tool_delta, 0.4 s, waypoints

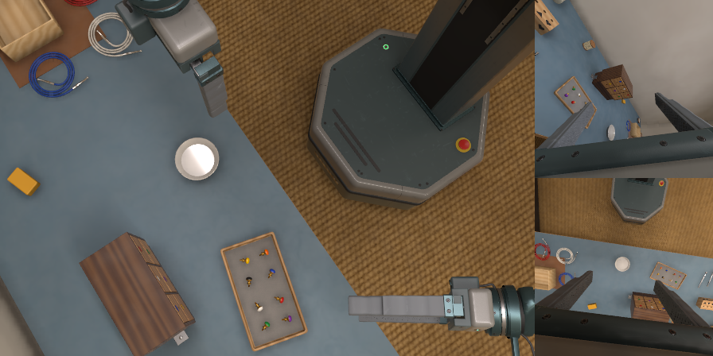R -102 601 280, 0 100 0, 56 0 -83, 128. L 135 756 -28, -96 26 0, -26 -96 11, 128. Camera 1803, 0 98 21, 100 0 0

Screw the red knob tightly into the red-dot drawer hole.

R500500500500500500500 L491472543513480555500
